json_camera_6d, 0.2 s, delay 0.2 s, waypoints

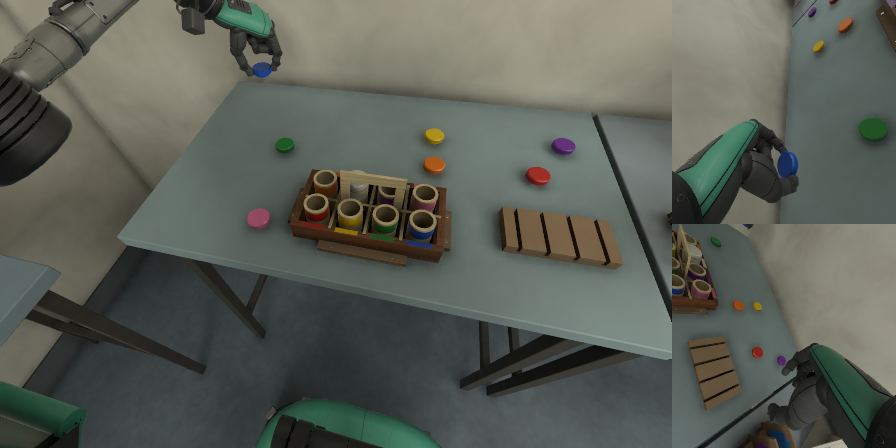R 428 -90 333, 20 52 83, -36 -75 55, 30, tips 15 16 124, 15 78 126, 7 44 74, -10 40 66, -21 39 59. L -153 -322 617, -4 36 93, -95 28 -15, 20, tips 15 -22 124, 15 -71 126, 6 -43 65, -10 -40 59, -21 -40 54. Base. Camera 427, -5 -58 -81
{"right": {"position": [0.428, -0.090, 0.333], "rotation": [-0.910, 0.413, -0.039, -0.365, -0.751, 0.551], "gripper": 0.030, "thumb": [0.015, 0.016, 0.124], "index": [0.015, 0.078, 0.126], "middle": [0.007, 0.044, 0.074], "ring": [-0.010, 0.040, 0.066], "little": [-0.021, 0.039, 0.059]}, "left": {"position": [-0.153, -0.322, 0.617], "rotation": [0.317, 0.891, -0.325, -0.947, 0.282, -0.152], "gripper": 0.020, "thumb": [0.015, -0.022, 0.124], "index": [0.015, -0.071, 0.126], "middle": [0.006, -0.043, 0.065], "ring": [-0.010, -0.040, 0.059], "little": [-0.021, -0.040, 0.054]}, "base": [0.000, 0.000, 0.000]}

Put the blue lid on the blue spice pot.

{"right": {"position": [0.428, -0.091, 0.332], "rotation": [-0.910, 0.414, -0.038, -0.365, -0.751, 0.550], "gripper": 0.030, "thumb": [0.015, 0.015, 0.124], "index": [0.015, 0.078, 0.126], "middle": [0.007, 0.044, 0.074], "ring": [-0.010, 0.040, 0.066], "little": [-0.021, 0.039, 0.059]}, "left": {"position": [-0.120, -0.330, 0.525], "rotation": [0.158, 0.925, -0.346, -0.987, 0.151, -0.049], "gripper": 0.006, "thumb": [0.016, -0.037, 0.121], "index": [0.017, -0.056, 0.122], "middle": [0.006, -0.044, 0.063], "ring": [-0.010, -0.042, 0.057], "little": [-0.021, -0.041, 0.052]}, "base": [0.000, 0.000, 0.000]}
